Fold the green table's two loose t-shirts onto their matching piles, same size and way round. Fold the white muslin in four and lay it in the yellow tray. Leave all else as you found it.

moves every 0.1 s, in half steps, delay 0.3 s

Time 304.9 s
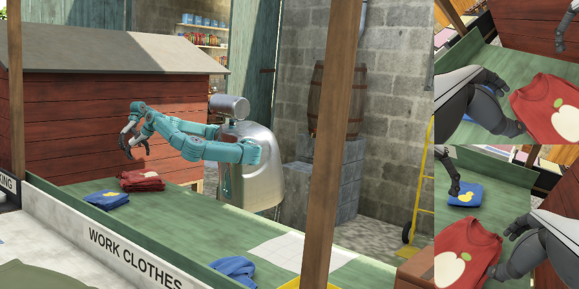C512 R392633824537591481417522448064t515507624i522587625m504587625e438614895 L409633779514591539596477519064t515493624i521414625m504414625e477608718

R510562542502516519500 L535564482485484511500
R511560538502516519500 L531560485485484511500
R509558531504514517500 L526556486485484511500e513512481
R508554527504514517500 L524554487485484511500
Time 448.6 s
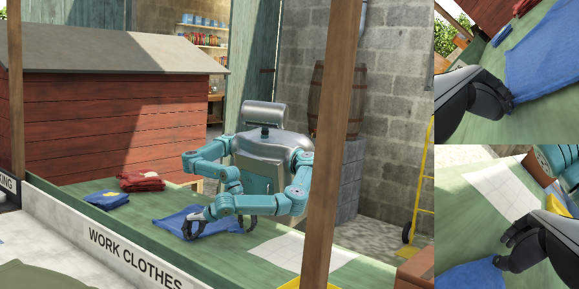C512 R536675674497600503572504430027t516526624i521568625m504568625e475629744 L483679648484598509585519451000t515453621i521444625m504446624e578637649

R500514498e502504499
R500514498
R502510500t500501500i500499500m500499500
Rt500502500
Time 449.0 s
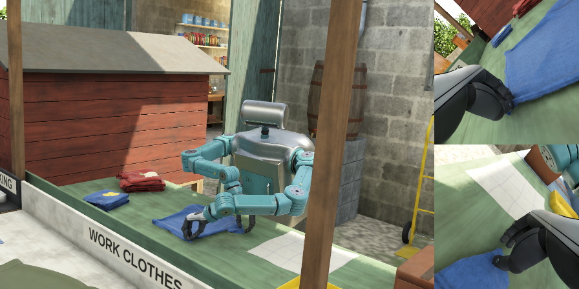C512 R535677675495600505571507430027t516526624i521568625m504568625e475628745 L483679648484598509585519451000t515453621i521444625m504446624e578637649

R500504500502500500500t499500500
R498502500503500503500t500501500
R498502501t500507498i500495499m500497499
R495502503503500503500t501515496i500490497m500495498
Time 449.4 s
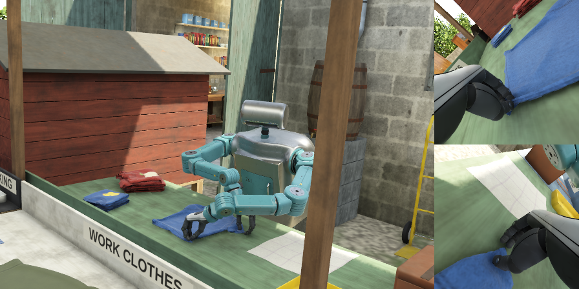C512 R535679675495600505571507430025t516527624i521567625m504567625e475629745 L483679648484598509585519451000t515453621i521444625m504446624e578637649

R495502503503500503500t502519494i499487496m500493498
R496502501501500502500t502517494i499489496m500494498
R495502503501500502500t501514494i499491497m500494498
R495500505503500503500t501512496i500491498m500495499
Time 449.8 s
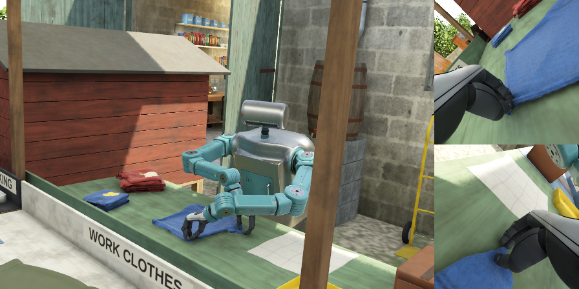C512 R534679675493600507571510431015t516533623i521562624m504564624e476629744 L483679648484598509585519451000t515453621i521444625m504446624e578637649

R497500503503500503500i500491497
R497500503501500502500t501509497i500491497m500497500
R497500503501500502500t502510496i499489496m500495499
R496500501503500503500t502511496
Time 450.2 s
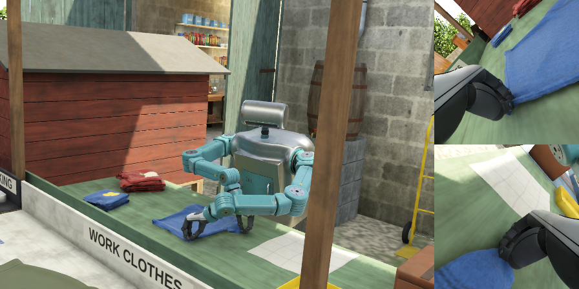C512 R533679676491599509571512431000t516546619i520555622m504557622e476628744 L483679648484598509585519451000t515453621i521444625m504446624e578637649

R498500501503500503500t502512495i500488496m500495499
Ri500487495m501494498
R500500502501500502500t502513494
Rt502514494i499487495m501494498
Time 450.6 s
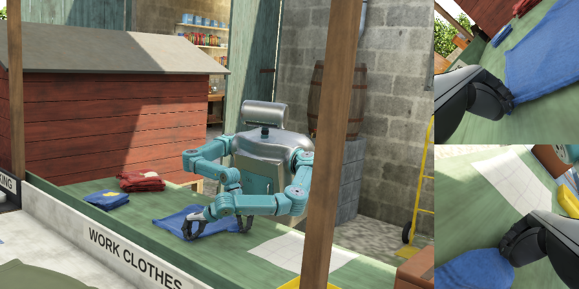C512 R533679677489599510571515431000t516547620i520555623m504556623e476627744 L483679648484598509585519451000t515453621i521444625m504446624e578637649

hold
Ri499486494m500493497
Rt502515493
Ri498486494m500492497
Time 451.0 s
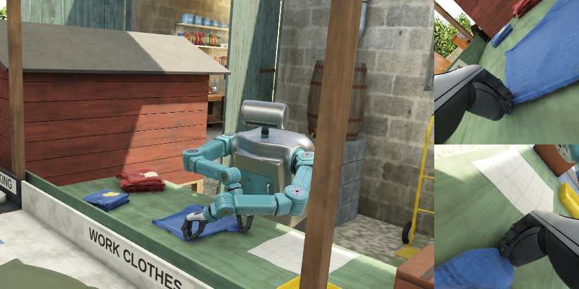C512 R532679677487599512570517431000t516547620i521554624m505555624e476627743 L483679648484598509585519451000t515453621i521444625m504446624e578637649

hold
Rt502516493
Ri498486494
hold
R504490501499500498500t502517492i497485493m500492496 L500498500
R509476504497500495500 L500492500499500498500
R510468509493500494500 L498488501497500495500
R510468509493500494500 L497486503497500495500
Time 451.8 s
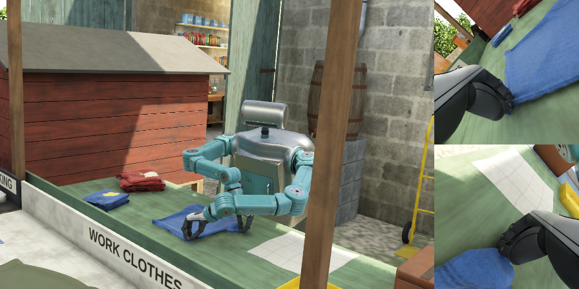C512 R532679677488599512571517431000t517547621i523553625m504554624e476627743 L483679648484598509585519451000t515453621i521444625m504446624e578637649

R506468508494500492500i500484493 L495486503499500496500
R504468507494500492500 L498486501499500496500
R500466508494502492500 L497488503497500495500
R497466512494502492500 L495488505495500495500
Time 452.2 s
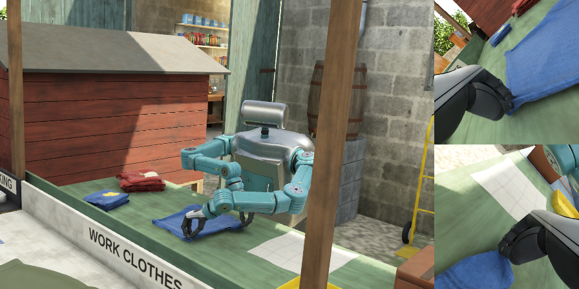C512 R535672679492599507571511431000t516547621i519554625m504553624e474625745 L483677648487599508585515450000t515452621i521444625m504446624e577635649

R489466518494502492500e472486522 L495488505496500493500
R484466523494502492500 L493488504496500491500
R479468526494504492500 L492488506496500491500
R475472527494504492500 L492490506494500492500
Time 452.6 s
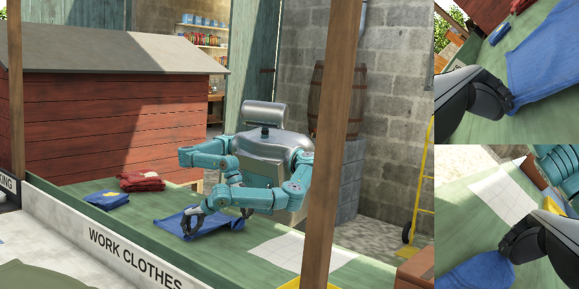C512 R535665681498600502571503429000t516547621i519555625m504553624e470624748 L482674649491599505586511450000t515452621i521444625m504446624e575632649

R472474528492502492500 L492492508494500492500
R470478532492502492500 L492492508494500490500
R464482536492504492500 L489492510494500490500
R461484542492504492500 L487494511496500491500
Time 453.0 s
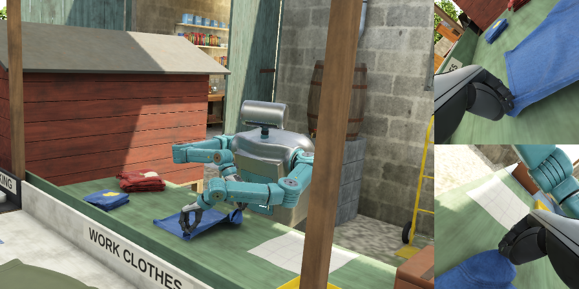C512 R530658686503600496569495428000t516547621i519555625m504553624e463622755 L481672650497600501586503450000t515452621i521444625m504446624e572629650

R458486543492502492500 L487494511496500491500
R458492543492502492500 L487496511494500490500
R459500541492502490500 L485500513494500490500
R459508541490502489500e475520576 L485502513494500490500
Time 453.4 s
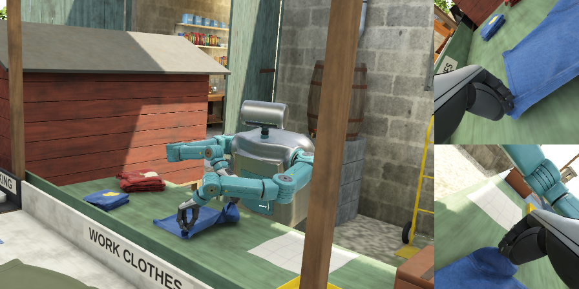C512 R523654694509599489567486427000t516547621i519555625m504553624e455624766 L479671652504600498586495450000t515452621i521444625m504446624e567626652

R457516541490502491500 L486506513494500490500
R457524541490502491500 L486506513492500490500
R460528537490500491500 L487508511493500488500
R463530534492500492500 L487508511495500488500
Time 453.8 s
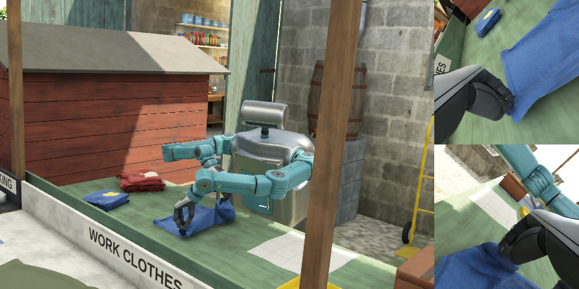C512 R514655703516597481564475427000t516547621i519554625m504553624e448628782 L476671655511599494586487450000t515452621i521444625m504446624e560624656

R468530529492502492500 L489508510494500490500
R471532526492502492500 L490508508496500493500
R473534524494500492500 L492510506495500495500
R476536523493500494500 L492510506495500495500
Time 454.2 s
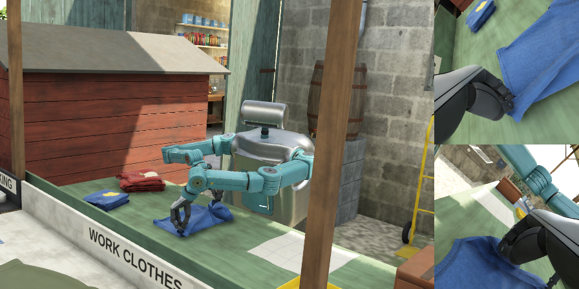C512 R506661711522594474561466429000t516547621i519554625m504553624e446635800 L474672657520597489584478451000t515452621i521443625m504446624e554622661

R479536519491500494500 L492510506496500493500
R484534517491500494500 L495510505496500493500
R486530513493500494500 L495508505497500495500
R489526510495500495500 L495508503497500495500
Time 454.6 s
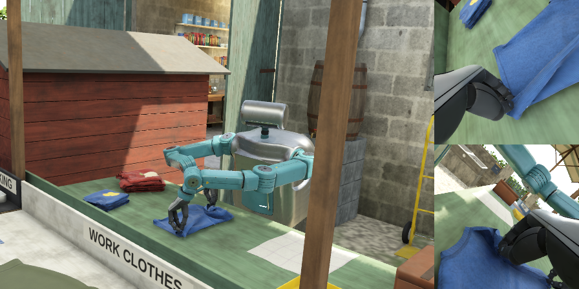C512 R500668716527591468559459431000t516547621i519554625m504553624e448640812 L472674659524596486583472452000t515452621i521443625m504446624e549622665

R492522508495500495500 L497508503497500495500
R494520507495500495500 L497506503
R497512503 L498504501499500498500
hold
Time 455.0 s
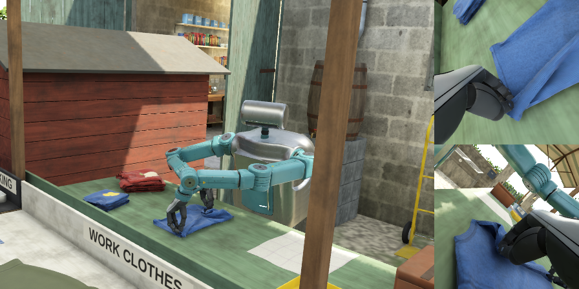C512 R498674718531588464557452433000t516547621i519554625m504553624e450644819 L471676659528594483582467453000t515452620i521443625m504446624e545622670

L500500500
R500500500
hold
R499490496
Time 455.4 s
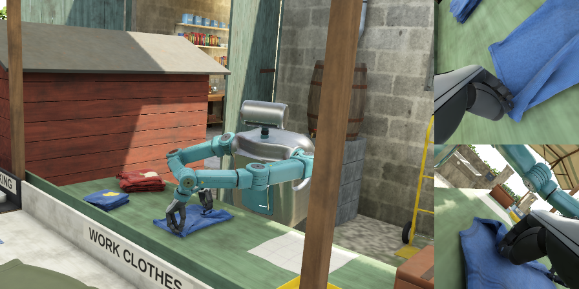C512 R497676719532587462556450434000t516547621i519554625m504553624e451646821 L471677660530594482581465453000t515452620i521443625m504446624e543622672

R498476491501500502500e490484489 L500496498
R499472487e489480485
R499474487502502500500 L500496498
R498480485502502500500 L500496500
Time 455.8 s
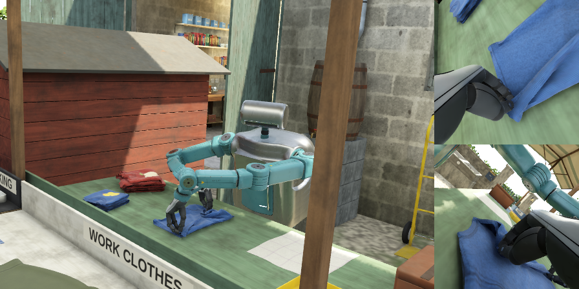C512 R497674718532587462556450434000t516547621i519554625m504553624e451646820 L471677660530594482581465453000t515452620i521443625m504446624e543622672

R498486483503502503500 L502496500
R499494479 L502498499
R500498475500502500500 L503500497
R500500473
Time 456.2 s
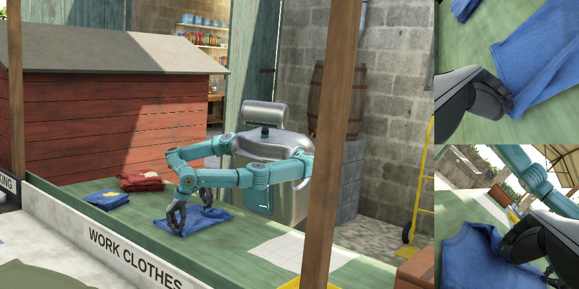C512 R497669715531588463556452433000t516547621i519554625m504553624e449642817 L471676659530594482581466453000t515452620i521443625m504446624e543621672

R499500469500502500500 L502500499
R500500467500504500500 L503500497
R501500469 L503500497
R500500475
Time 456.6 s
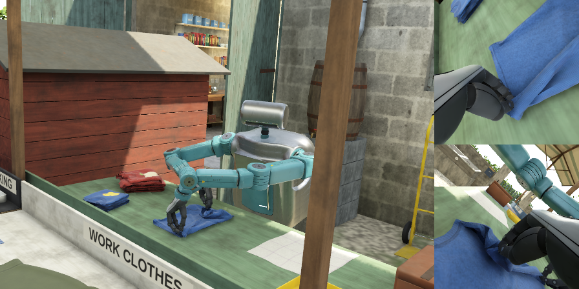C512 R497669710530588464556453432000t516547621i519554625m504553624e449642812 L472676659530594482581466453000t515452620i521443625m504446624e544621671

R497500481500502502500
R495504488498502500500
R493508494497502497500 L500502498
R492514498495502497500 L500504500
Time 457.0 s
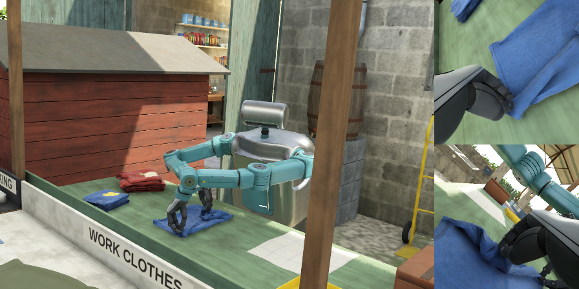C512 R496669704529588463555453431000t516547621i519554625m504553624e449643806 L472676659530594482581466453000t515452620i521443625m504446624e545621670

R492520500495500497500 L500504502
R491526502495500497500 L500504502
R491528504495500497500 L498506501
R493520504497500497500
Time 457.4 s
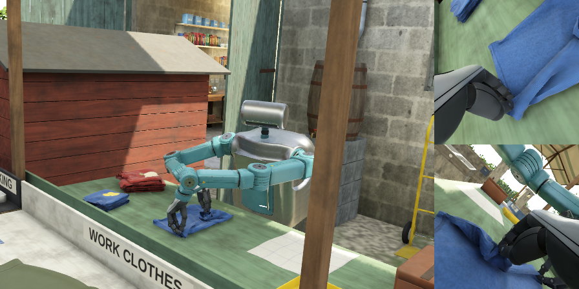C512 R495671702530587460553450431000t516547621i519555625m504553624e449645805 L472676659530594482581466453000t515452620i521443625m504446624e545621670

hold
hold
hold
R510482502503498503500 L502494499503500505500
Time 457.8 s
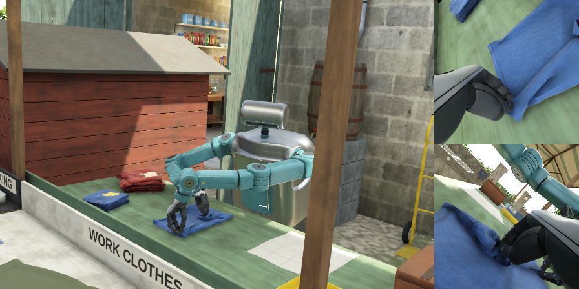C512 R493676703532585458552447433000t516547621i519555625m504553624e451650808 L472677659530594482581466453000t515452620i521443625m504446624e544622671

R521462505509498506500 L505488497504500507500
R529456501510498509500e481454479 L508486494506500510500
R532462497510496509500e484458471 L507486496506500510500e526494471
R534466494511496507500e490466465 L508488494506500510500
R535470492511496507500e494470459 L508488492506500510500
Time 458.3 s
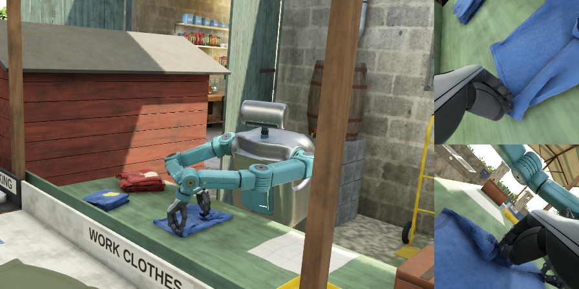C512 R496672704531587461554450432000t516547621i519555625m504553624e450646807 L472676658527595484582469452000t515452620i521443625m504446624e547622668

R539474485510496509500 L510490492506500510500
R544476480512496511500 L511492490506500510500
R549478475514498512500 L514492487508500510500
R553482470514498512500 L514492485508500510500
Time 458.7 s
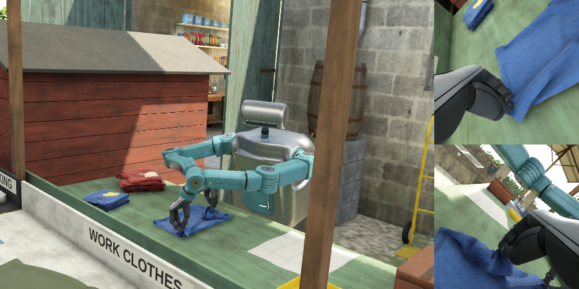C512 R502664703526591468558459430000t516547621i519555625m504553624e447638799 L474673657520597488584477451000t515452621i521443625m504446624e553621662

R554486466514496512500 L516496485506500510500
R552490463514496512500 L515498487505500512500
R548500463514498512500 L515500487505500512500
R548510463512498511500 L515502487506500510500
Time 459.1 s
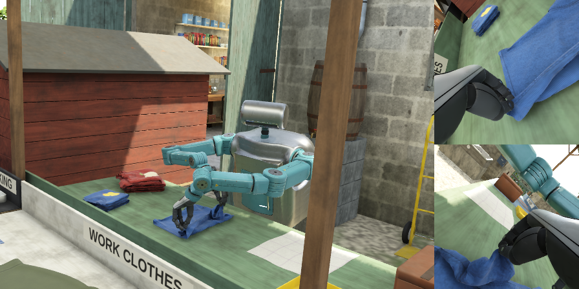C512 R513660698519596478563471428000t516547621i519555625m504553624e448632784 L476671655512599493586486450000t515452621i521443625m504446624e559623657

R546518462510496511500e540482431 L514504487508500510500
R545524462510496511500 L516508485508500510500
R539528466510498511500 L515510487505500512500
R534526469510498511500 L511510488505500512500
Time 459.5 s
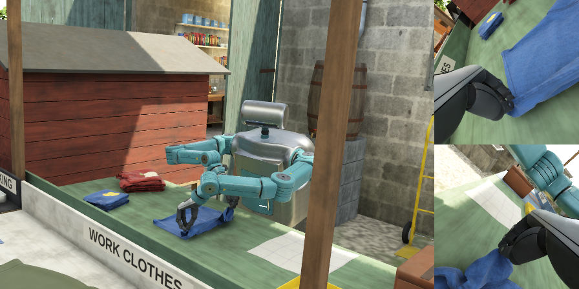C512 R523660690511599489566484427000t516547621i519555625m504553624e455627767 L479671652504600497586495450000t515452621i521443625m504446624e566626653

R527524476508498508500 L510510492504500507500
R522524479506498508500 L508510492503500505500
R517524482506498508500 L506510493503500505500
R516522483507496506500 L506510493503500505500
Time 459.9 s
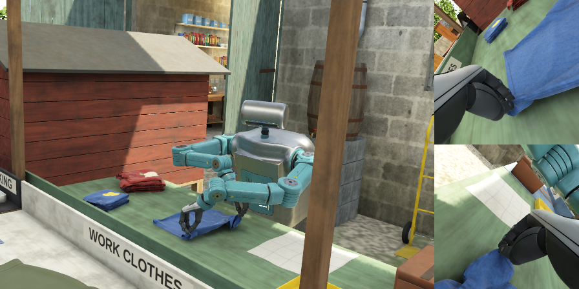C512 R531666683503600497569496428000t516547621i519555625m504553624e464625754 L482673650496600502586504450000t515452621i521443625m504446624e572629650

R514522485505496505500 L508512494503500505500
R511522488504498507500 L505512495503500505500
R508522492506498508500 L503510497503500505500
R506520493507498506500 L502510499503500505500
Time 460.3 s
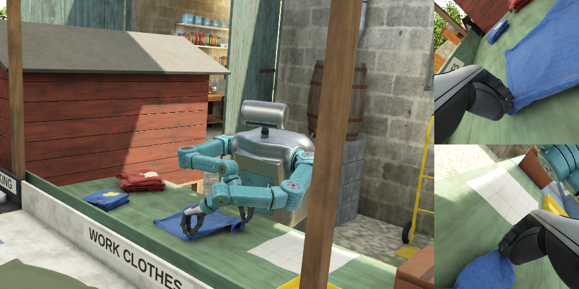C512 R535671679498600502570503429000t516547621i519555625m504553624e471625747 L483675648492600504586509450000t515452621i521443625m504446624e575632649

R505512497 L502508499
hold
hold
hold
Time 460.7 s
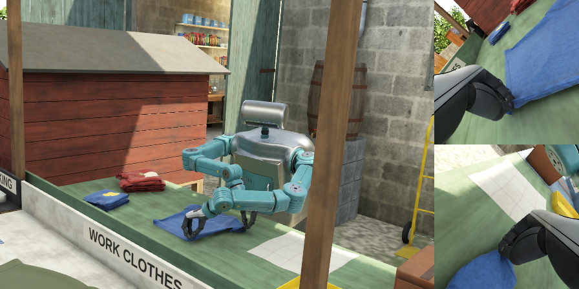C512 R537675677493600507571510431000t516547621i519555625m504553624e476626744 L484677647489599507586513450000t515452621i521443625m504446624e577634649

hold
R494498492
R489498487498500500500 L500498500
R489496487497500497500 L500496500
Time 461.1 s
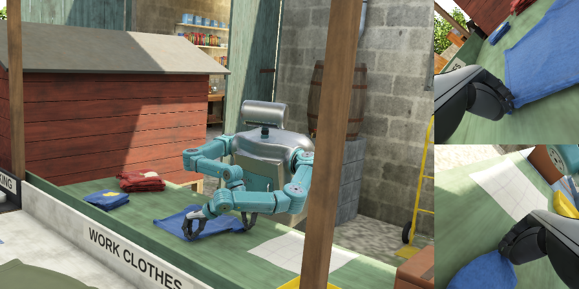C512 R537676677493599507571510431000t516547621i519555625m504553624e476626743 L484678647488599507586514450000t515452621i521443625m504446624e577635649

R490492489
R492488492499500498500 L500496500
R493488494497500497500 L498494501
R492486500493502494500 L498492501499500498500
